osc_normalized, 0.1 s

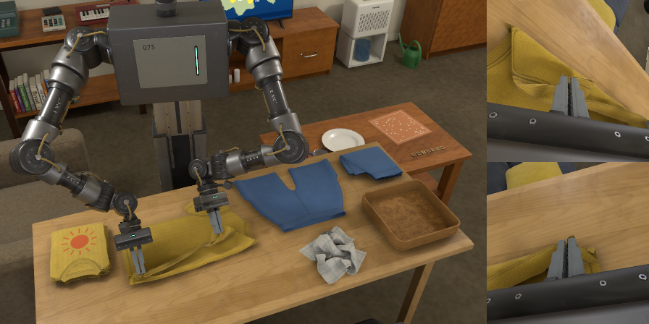R 535 -154 834, 75 15 -64, 20 -98 0, 4. L 420 98 849, 73 15 -67, 49 -79 36, 4. Base. Camera 1495 19 2037, -76 11 -64, 15 99 0

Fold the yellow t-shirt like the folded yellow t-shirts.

[-0.010, -0.004, -0.008, 0.000, -0.016, 0.000, 0.91, -0.027, -0.006, -0.040, 0.001, -0.013, 0.000, 1.00, 0.000, 0.000, 0.000]
